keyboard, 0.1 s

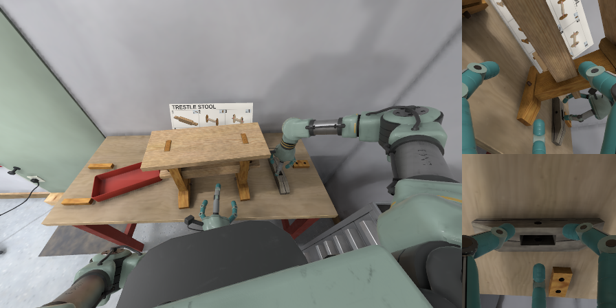R 233 601 453, 0 100 0, 40 0 92, 67, tips 0 -42 147, 36 21 146, -36 21 147. L -45 543 261, 3 21 98, 1 -98 21, 108, tips 0 62 147, 54 -31 146, -54 -31 147. Base. Camera 672, 0 75 67, 100 0 0

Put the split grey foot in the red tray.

R> a1 f2 z7 thumb 0 -2 0 index 2 1 0 middle -2 1 0
